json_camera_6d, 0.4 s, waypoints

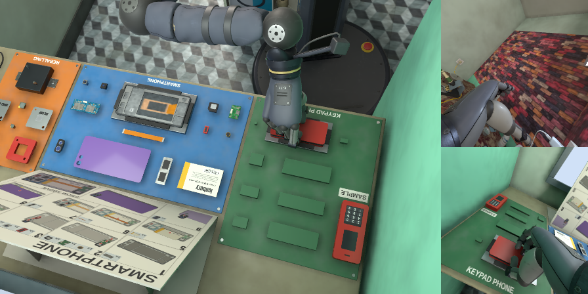R 168 -35 842, 37 41 83, -27 90 -33, 8, tips 18 31 100, 18 63 103, 6 43 71, -10 40 64, -21 40 58. L 584 -138 532, -41 85 -33, -81 -17 57, 96, tips 15 12 123, 21 -106 124, 4 -106 125, -13 -107 122, -28 -104 102. Camera 804, -13 -35 -93
{"right": {"position": [0.168, -0.035, 0.842], "rotation": [0.890, 0.104, -0.444, -0.271, 0.904, -0.331], "gripper": 0.008, "thumb": [0.018, 0.031, 0.100], "index": [0.018, 0.063, 0.103], "middle": [0.006, 0.043, 0.071], "ring": [-0.010, 0.040, 0.064], "little": [-0.021, 0.040, 0.058]}, "left": {"position": [0.584, -0.138, 0.532], "rotation": [-0.428, -0.492, -0.758, -0.807, -0.169, 0.566], "gripper": 0.096, "thumb": [0.015, 0.012, 0.123], "index": [0.021, -0.106, 0.124], "middle": [0.004, -0.106, 0.125], "ring": [-0.013, -0.107, 0.122], "little": [-0.028, -0.104, 0.102]}}

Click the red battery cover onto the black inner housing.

{"right": {"position": [0.170, -0.026, 0.864], "rotation": [0.892, 0.116, -0.438, -0.271, 0.911, -0.311], "gripper": 0.005, "thumb": [0.017, 0.032, 0.105], "index": [0.017, 0.063, 0.106], "middle": [0.006, 0.044, 0.066], "ring": [-0.010, 0.040, 0.059], "little": [-0.021, 0.040, 0.054]}, "left": {"position": [0.584, -0.139, 0.532], "rotation": [-0.429, -0.493, -0.757, -0.807, -0.168, 0.566], "gripper": 0.096, "thumb": [0.015, 0.012, 0.123], "index": [0.021, -0.106, 0.124], "middle": [0.004, -0.106, 0.125], "ring": [-0.013, -0.107, 0.122], "little": [-0.028, -0.104, 0.102]}}
